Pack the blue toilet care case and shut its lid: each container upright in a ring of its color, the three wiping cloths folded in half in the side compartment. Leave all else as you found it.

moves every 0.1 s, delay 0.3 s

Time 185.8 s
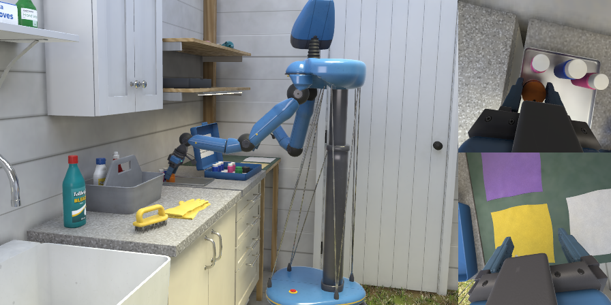C508 R542610999458590511527500596094e603600999 L420628912458590512527500596046e524578896

L534486506
L538488507
L540490508
L541491508
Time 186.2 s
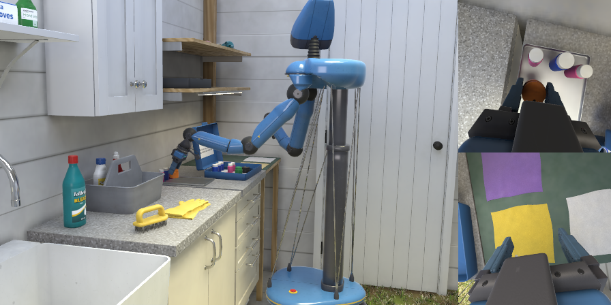C508 R542610999458590511527500596094e603600999 L428620913458590512527500596046e532585896

L541491508
L541491509
L540491511
L538492514
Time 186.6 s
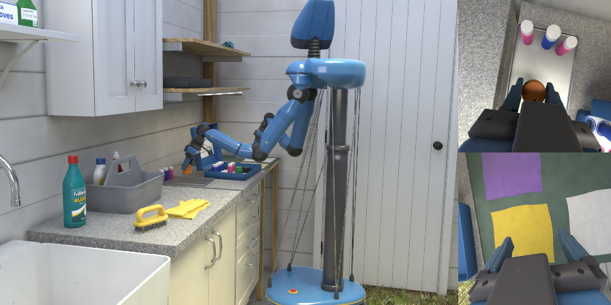C508 R542610999458590511527500596094e603600999 L446615916458590512527500596046e545593896

L536494519
L534496524
L533496527
L533496527
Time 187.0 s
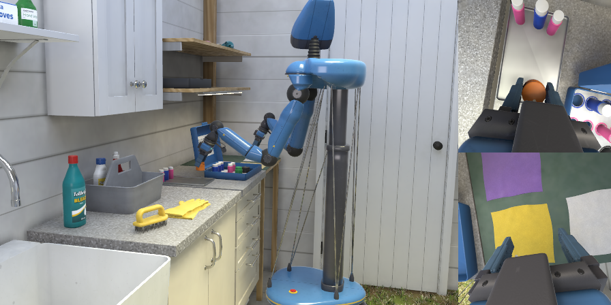C508 R543610999458590511527500596094e603600999 L463612921458590512527500596046e557598897

L533496527
L533496526
L533496526
L534498526
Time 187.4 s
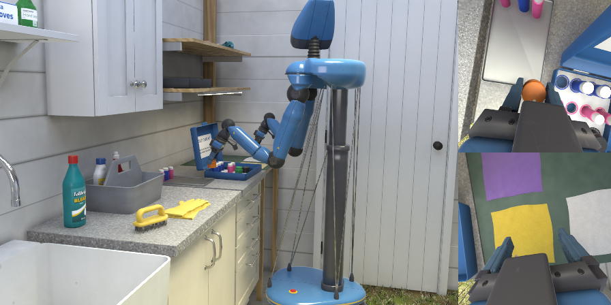C508 R542610999458590511527500596094e603600999 L478610933458590512527500596046e565601899

L533499526
L534501525
L534502524
L533503523
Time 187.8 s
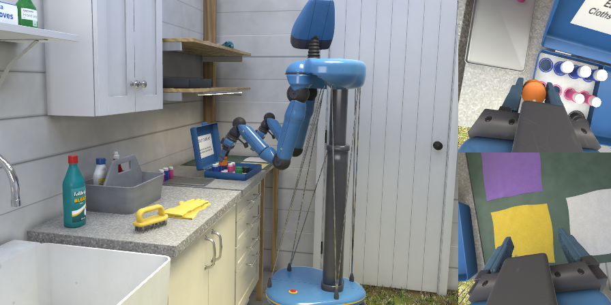C508 R542610999458590511527500596094e603600999 L494609944458590512526500596046e572602899

L531507520500502500500
L527510515500503500500
L521511510500503499500
L514511506500503499500
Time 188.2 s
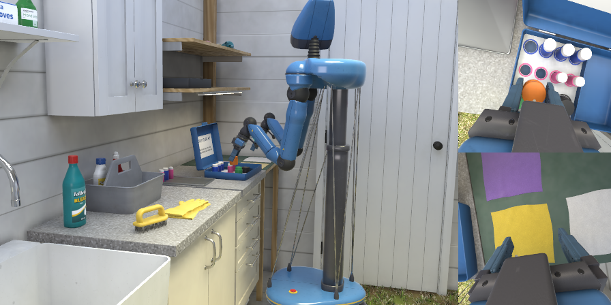C508 R543610999458590511527500596094e603600999 L509610954458590512527500596046e578603898

L507513503
L502516501
L500515500
L500511500
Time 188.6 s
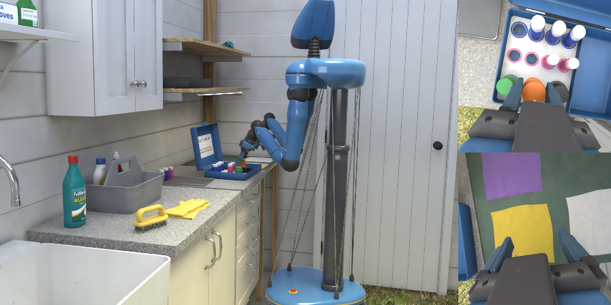C508 R543610999458590511527500596094e603600999 L517615958459590513531500595046e582604895

L501507499
L501505499
L500502500
hold
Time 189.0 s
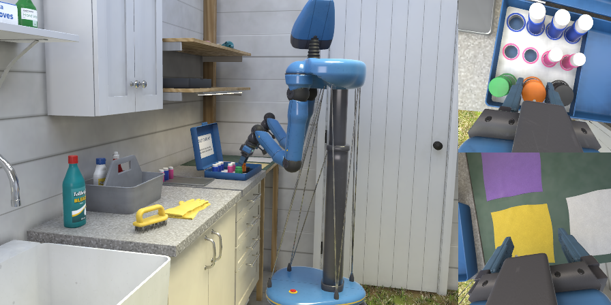C508 R542610999458590511527500596094e603600999 L517621958459590513531500595046e584604893

hold
hold
L500500500
L500502499
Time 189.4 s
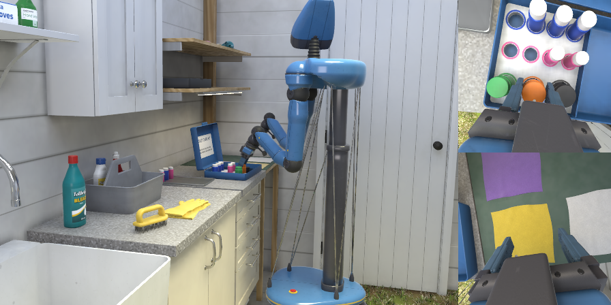C508 R542610999458590511527500596094e603600999 L517622958459590513531500595046e584604893

L500503499
L500504500
L500505500
L500505500
L500505500
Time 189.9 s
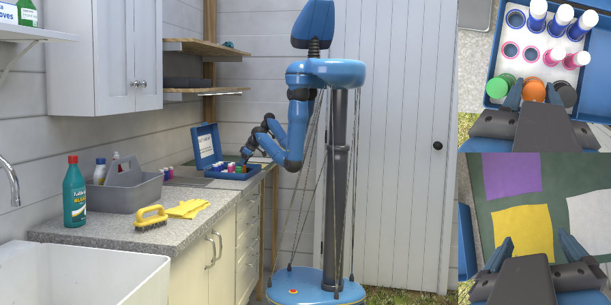C508 R543610999458590511527500596094e603600999 L517623958459590513531500595046e584604892

L501505500
L501505500
L500505500
L500505499
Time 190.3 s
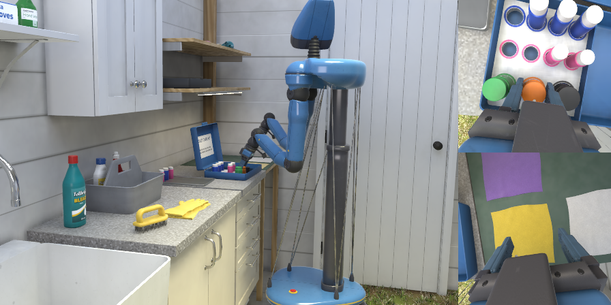C508 R543610999458590511527500596094e603600999 L517626958459590513531500595046e585604891

L500505499
L500505500
L500503500
L500499500
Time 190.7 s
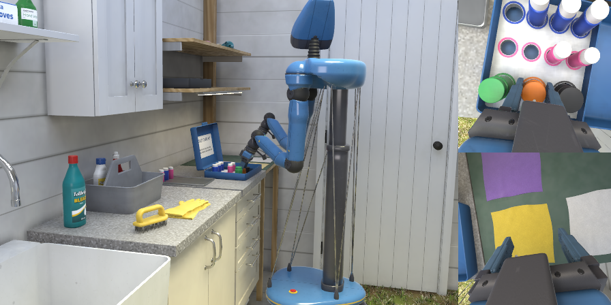C508 R543610999458590511527500596094e603600999 L517628958459590513531500595046e586604890

hold
hold
hold
hold
